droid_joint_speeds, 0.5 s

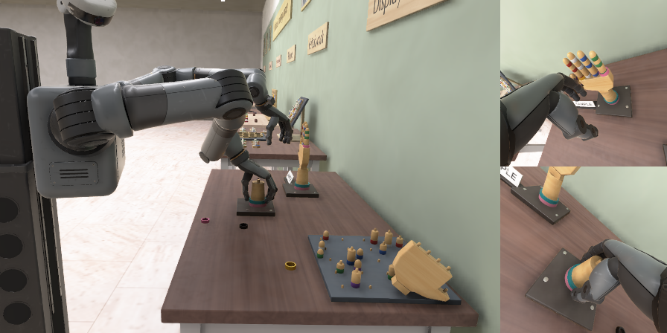R joints 102 20 -104 99 62 -74 123, 538 125 783, 1 0 -100, 97 -22 1, 51, tips 17 13 123, 27 80 124, 6 80 124, -15 74 121. L joints 92 78 -83 84 -103 67 -127, 659 296 942, 0 -1 -100, -93 -38 0, 67, tips 17 -4 123, 27 -88 124, 6 -88 125, -16 -88 121. Torso joints 512. Base. Camera 223 -974 1156, 24 94 -23, 97 -25 3

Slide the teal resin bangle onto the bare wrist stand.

[0.00, 0.00, 0.00, 0.00, -0.01, 0.00, 0.00, 0.43, -0.002, -0.024, 0.001, 0.000, 0.014, 0.001, 0.000, 0.013, 0.002, 0.000, 0.003, 0.000, 0.00, 0.00, 0.00, 0.00, 0.00, 0.00, 0.00, 0.30, 0.000, 0.000, 0.000, 0.000, 0.000, 0.000, 0.000, 0.000, 0.000, 0.000, 0.000, 0.000, 0.000, 0.000, 0.000, 0.000]
